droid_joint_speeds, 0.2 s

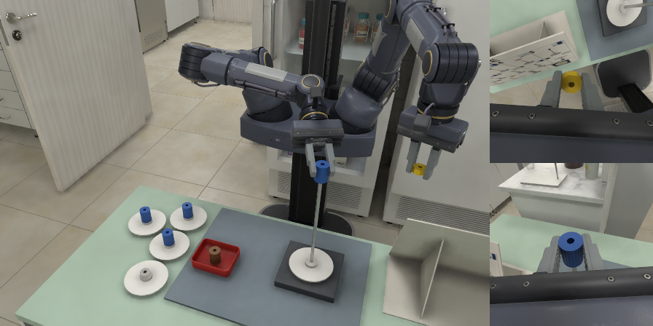R joints 2 67 64 96 41 -64 86, 601 122 338, 87 31 -38, 34 -94 0, 28. L joints -16 38 -36 58 2 85 141, 567 312 356, 0 0 -100, -43 -90 0, 25. Torso joints 529. Base. Camera 1296 189 824, -78 -27 -56, -32 95 -2

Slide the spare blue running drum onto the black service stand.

[0.02, 0.03, -0.03, 0.03, -0.05, 0.00, 0.04, 1.00, 0.00, 0.00, 0.00, 0.00, 0.00, 0.00, 0.00, 1.00, 0.000, 0.000, 0.000, 0.00]
